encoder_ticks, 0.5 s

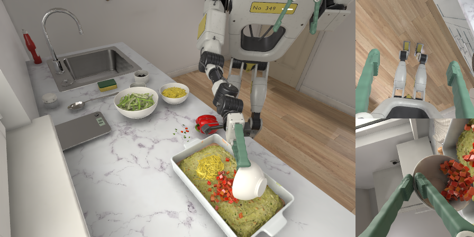R joints 76 -2 -23 47 7 -9 111, 977 -141 165, 99 15 -5, -6 8 -99, 2. L joints 169 8 -105 104 -70 49 -172, 432 41 370, 0 0 -100, 0 -100 0, 124. Torso joints 467. Camera 1353 -252 612, -76 -14 -64, -19 98 1
2914,2029,1791,2578,2125,1948,3306,2,3976,2144,859,3227,1253,2608,85,124,467

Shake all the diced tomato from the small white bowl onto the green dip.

2882,1993,1863,2591,2166,1999,3370,0,3976,2144,859,3228,1253,2608,86,124,467
